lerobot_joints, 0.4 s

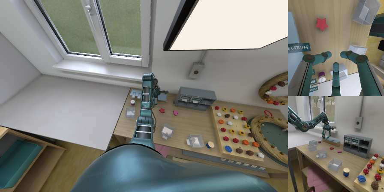R joints 25 38 81 -21 -101 -156, 490 -230 119, -27 15 -95, -47 84 26, 29, tips 0 -23 153, 19 11 153, -20 11 152. Torso joints 676. Base. Camera 101 -26 765, 59 -21 -78, -33 -94 0
{"j1.pos": 24.9, "j2.pos": 37.7, "j3.pos": 81.0, "j4.pos": -20.8, "j5.pos": -101.2, "j6.pos": -155.8, "grip.pos": 19, "thumb_x.pos": 0.0, "thumb_y.pos": -22.6, "thumb_z.pos": 152.7, "index_x.pos": 19.2, "index_y.pos": 11.1, "index_z.pos": 152.8, "middle_x.pos": -19.9, "middle_y.pos": 11.5, "middle_z.pos": 152.0, "t1.pos": 676.2, "forward.pos": 0.0, "left.pos": 0.0, "turn_left.pos": 0.0}

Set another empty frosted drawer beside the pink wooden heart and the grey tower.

{"j1.pos": 14.3, "j2.pos": 48.5, "j3.pos": 54.7, "j4.pos": -19.5, "j5.pos": -101.1, "j6.pos": -152.8, "grip.pos": 20, "thumb_x.pos": 0.0, "thumb_y.pos": -22.9, "thumb_z.pos": 152.3, "index_x.pos": 19.3, "index_y.pos": 11.1, "index_z.pos": 152.7, "middle_x.pos": -19.7, "middle_y.pos": 11.5, "middle_z.pos": 152.1, "t1.pos": 676.2, "forward.pos": -0.2, "left.pos": 0.0, "turn_left.pos": 0.0}
